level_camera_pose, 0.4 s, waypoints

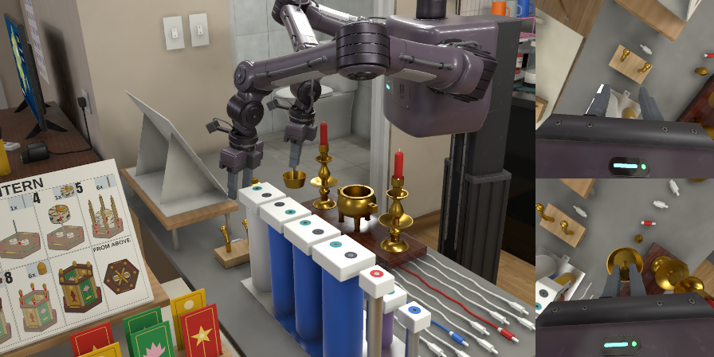R 45 522 1326, -17 98 6, 36 0 93, 13. L -98 522 1157, -14 98 10, 58 0 82, 44. Base. Camera 733, -2 39 92, 100 5 0
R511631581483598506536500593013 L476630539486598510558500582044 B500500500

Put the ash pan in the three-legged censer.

R531624576493599516591500542000
